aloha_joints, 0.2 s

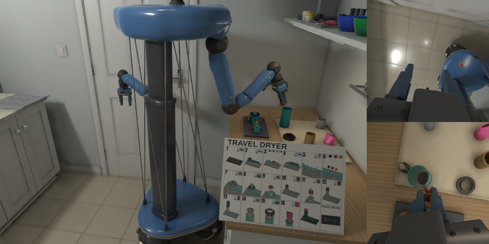R joints 34 10 125 -2 -111 5, 442 -471 1008, 32 -27 -91, -65 -76 -1, 14. L joints 90 0 110 0 -110 -60, 80 564 849, 0 0 -100, 50 -87 0, 56. Torso joints 696. Base. Camera -1067 -945 1547, 70 58 -42, 64 -77 0
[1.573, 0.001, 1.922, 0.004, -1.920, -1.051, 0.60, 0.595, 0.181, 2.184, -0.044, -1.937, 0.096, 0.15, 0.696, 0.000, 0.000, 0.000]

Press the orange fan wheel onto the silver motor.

[1.573, 0.001, 1.922, 0.004, -1.920, -1.051, 0.60, 0.511, 0.097, 2.263, 0.024, -1.942, -0.036, 0.01, 0.696, 0.000, 0.000, 0.000]
